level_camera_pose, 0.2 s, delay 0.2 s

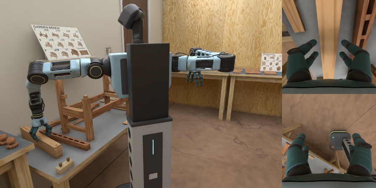R 386 287 1292, 0 100 0, 29 0 -96, 112, tips 19 -66 131, 19 66 131, -19 66 131, -19 -66 131. L -659 562 1042, 0 100 0, 59 0 81, 59, tips 19 38 131, 19 -38 131, -19 -38 131, -19 38 131. Base. Camera 648, -1 27 96, 100 3 0
R597572573500600500529500404112t500500500i500500500m500500500r500500500 L335641511500600500559500581059t500500500i500500500m500500500r500500500 B500500500

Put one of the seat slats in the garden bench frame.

L335641510500600500559500581060
